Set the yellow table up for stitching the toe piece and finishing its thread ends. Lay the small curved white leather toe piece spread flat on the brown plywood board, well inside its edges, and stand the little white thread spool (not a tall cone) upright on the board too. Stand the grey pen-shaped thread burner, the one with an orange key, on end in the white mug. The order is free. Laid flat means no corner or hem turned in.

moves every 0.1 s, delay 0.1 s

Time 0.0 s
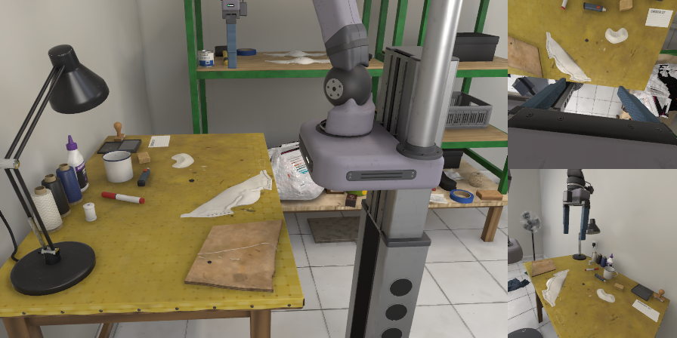C525 R484552552500600500495500600128e535482496

hold
R500503500
R500510500e500509500
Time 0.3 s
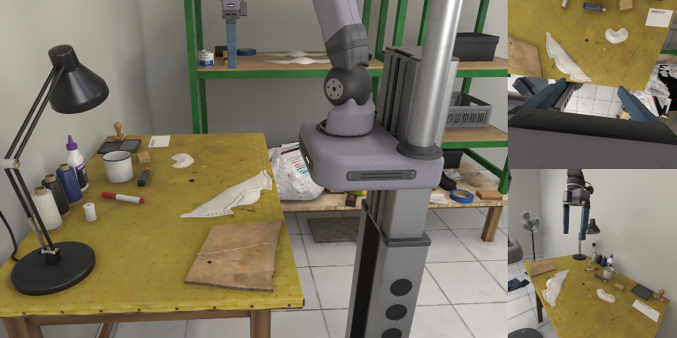C525 R484552552500600500495500600128e535482496

R500518500e500518500
R500523500e500522500
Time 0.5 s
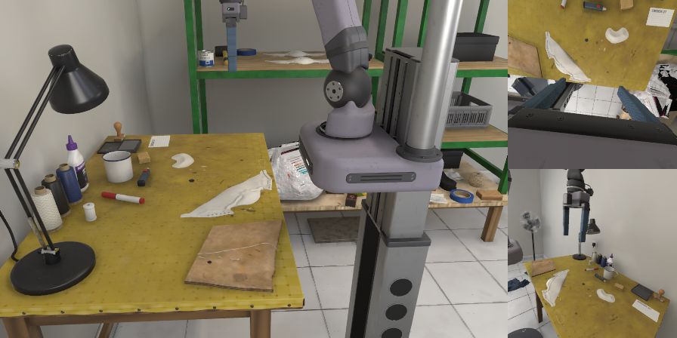C525 R484556552500600500495500600128e535483496

R500524500e500521500
R500523500e500520500
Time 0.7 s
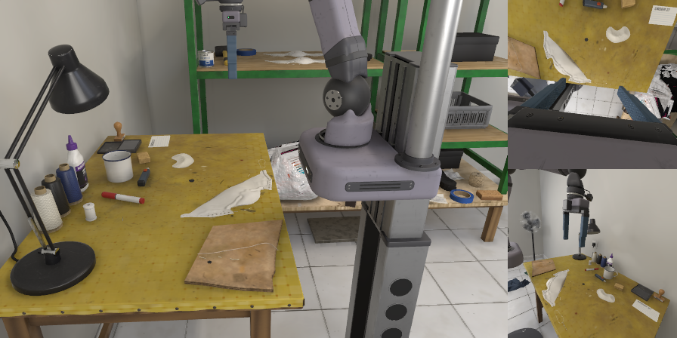C525 R484561552500600500495500600128e535488496

R500518500e500520500
R500510500e500517500
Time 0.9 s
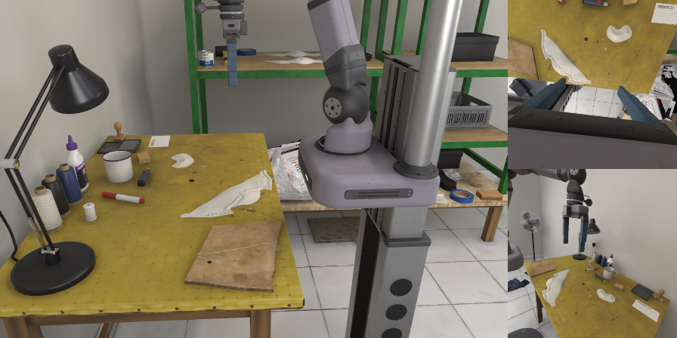C525 R484566552500600500495500600128e535492496

hold
R500499500
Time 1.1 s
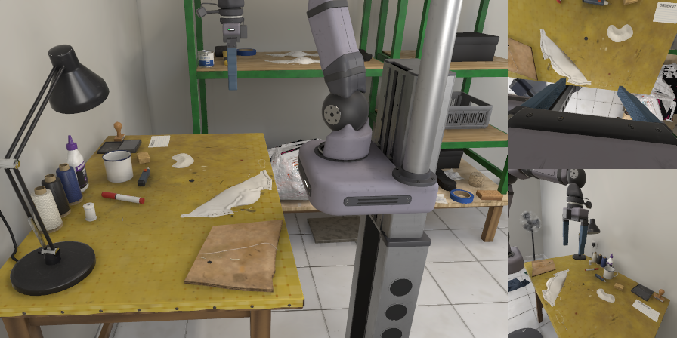C525 R484568552500600500495500600128e535496496

hold
hold
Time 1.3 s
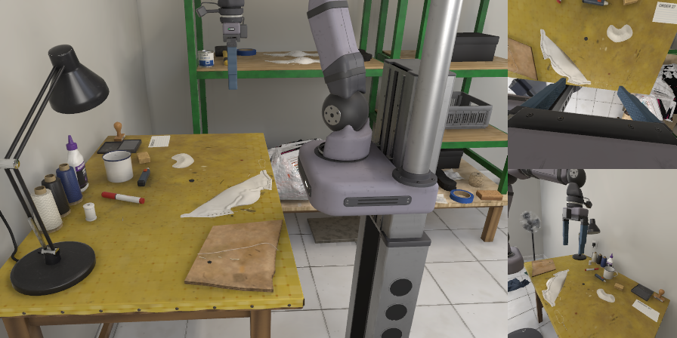C525 R484567552500600500495500600128e535497496

R499501500500500500464
R496503503500503500500
R492506506500506500500
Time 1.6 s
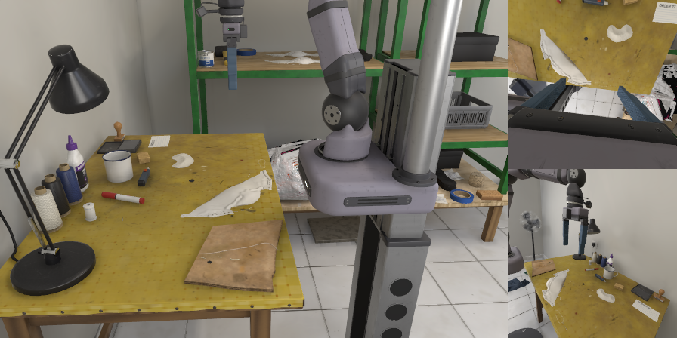C525 R484567552500600500495500600128e535497496

R485512511500511500500
R479517515501516500500
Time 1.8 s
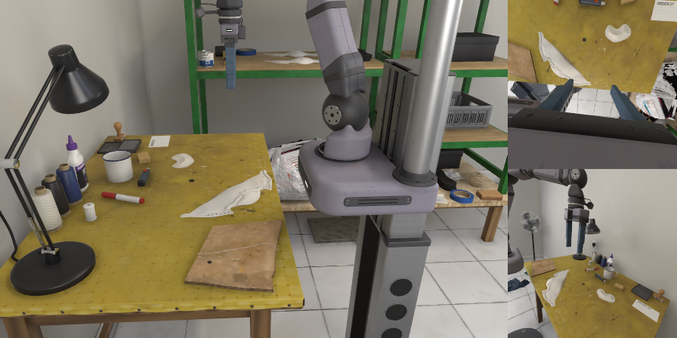C525 R482568553500600500500500600092e534497497

R474522519501520500500
R471526520501523501500
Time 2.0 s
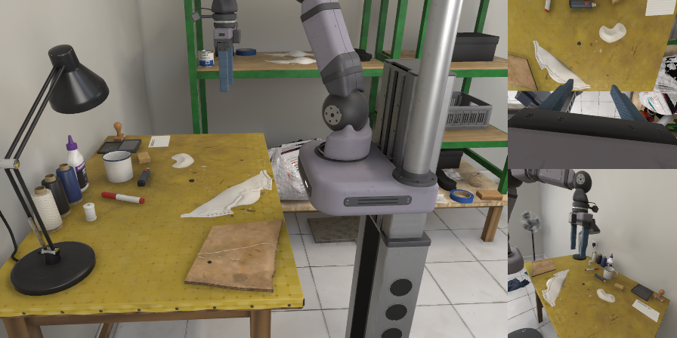C525 R478572556500600501512499599092e530500501

R470530520501524501500
R470532518501524501500
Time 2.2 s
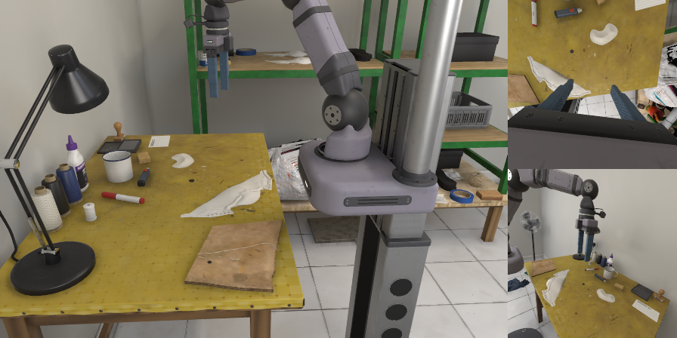C525 R471578561500600501529499596092e524504506

R471533517501524501500
R472535516501524501500
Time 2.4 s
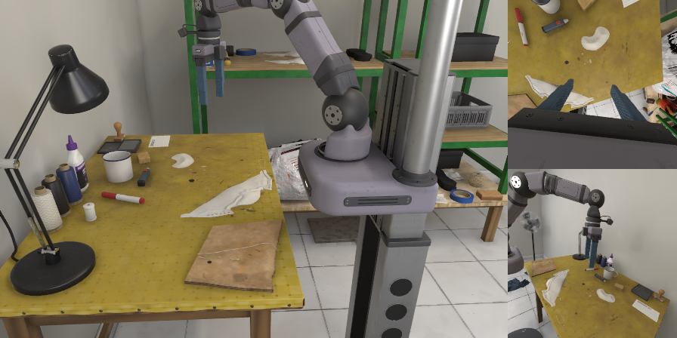C525 R465585565500600502546499589092e518509510

R473537514501524501500
R474538512501524501500
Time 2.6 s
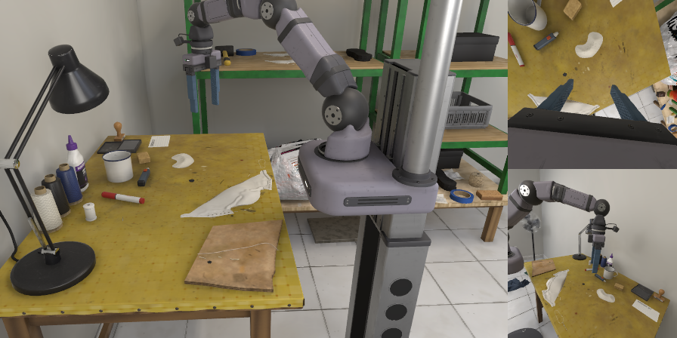C525 R459592568500600502562498579092e513515514

R476540510501524502500
R477541508501524502500
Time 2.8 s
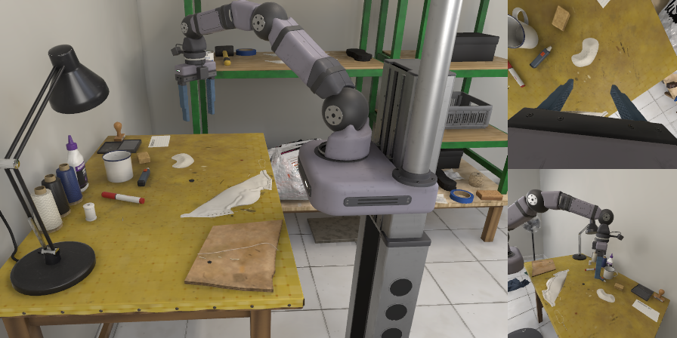C525 R453601571500600502575498566092e508523518

R478542507501524502500
R480542506501522501500
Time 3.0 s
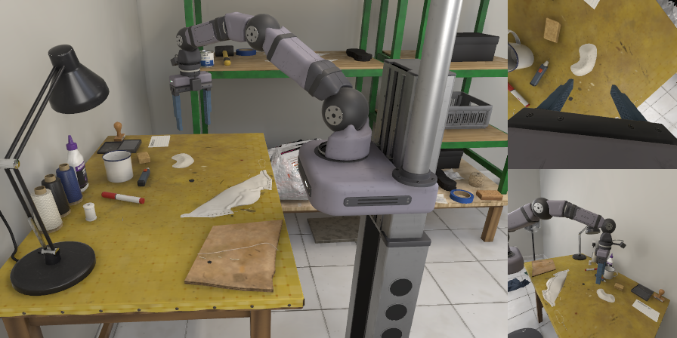C525 R448610573500600503586499551092e504530520

R483541505500518501500
R486539504500513501500
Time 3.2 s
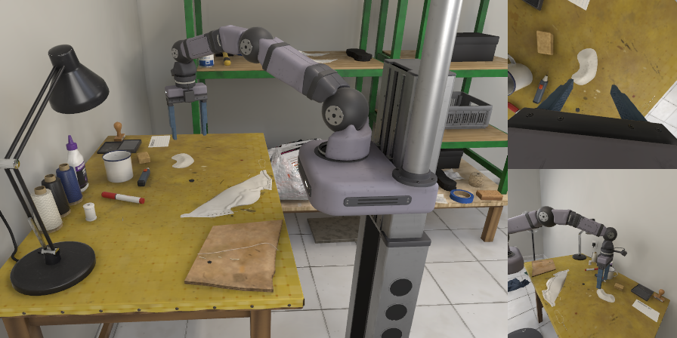C525 R443619574500600503594499535092e500538522

R489533504501508501500
R491527503
